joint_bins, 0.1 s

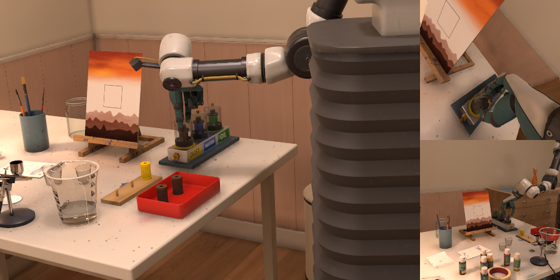R joints 18 7 70 -30 -89 91, 455 -389 841, 0 1 -100, -4 -100 -1, 41, tips 16 18 124, 24 74 125, 6 74 125, -10 40 64, -21 39 58. Torso joints 446. Base. Camera 205 1306 1338, 10 -95 -31, -99 -9 -6

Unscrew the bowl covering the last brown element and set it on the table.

116 134 144 142 147 94 66 128 128 128 128 128 128 128 128 128 128 128 127 128 129 127 128 128 128 128
